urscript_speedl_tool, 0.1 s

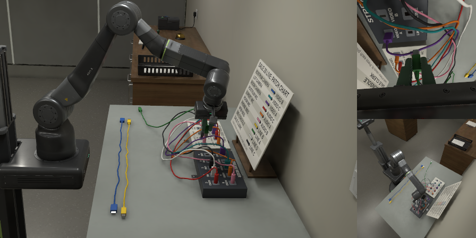R 141 641 1426, -4 89 45, -100 0 -9, 15. Base. Camera 1664, 2 39 92, 100 -6 0

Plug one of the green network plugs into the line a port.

speedl(in_tool([0.065, -0.018, 0.128, -0.03, -0.36, 0.03]), a=5)
rq_move(255)
set_base([0.000, 0.000, 0.00])
